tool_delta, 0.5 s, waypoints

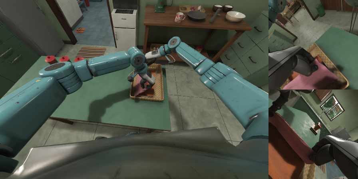R 91 478 492, -21 97 12, -97 -22 8, 0, tips 17 44 121, 21 58 125, 4 55 124. L 62 476 298, -22 98 3, -97 -22 10, 0, tips 17 -43 122, 21 -57 125, 4 -56 124. Base. Camera 1348, 0 86 51, 100 0 0

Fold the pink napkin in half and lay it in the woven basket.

R503465514499500500500t501516493i499484493m501496498 L500466515499500500500t501483493i499516493m500506497 B500500500
